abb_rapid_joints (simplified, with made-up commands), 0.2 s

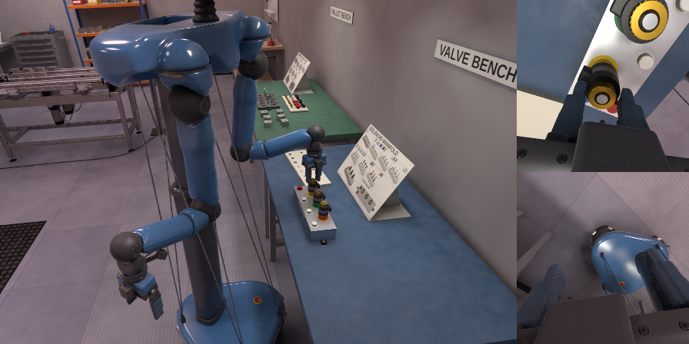R joints 97 -7 120 0 -113 0, 43 -513 152, 0 0 -100, -99 12 0, 94. L joints 21 -16 126 0 -110 -65, 311 305 142, 0 0 -100, -69 -72 0, 38. Torso joints 845. Base. Camera 604 -958 959, -35 78 -52, 92 38 -3
T_ROB_R: MoveAbsJ [97.0,-6.8,120.0,-0.2,-113.3,-0.2], v10, fine, tool0;
T_ROB_R: g_MoveTo 94.0;
T_ROB_L: MoveAbsJ [20.9,-15.8,126.0,-0.3,-110.3,-65.0], v10, fine, tool0;
T_ROB_L: g_MoveTo 38.1;
Set_torso [844.9];
Set_base [0.0,0.0,0.0];

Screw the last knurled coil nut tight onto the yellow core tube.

T_ROB_L: MoveAbsJ [20.9,-15.7,125.9,-0.2,-110.4,-38.1], v10, fine, tool0;
Set_base [-0.1,0.0,0.0];
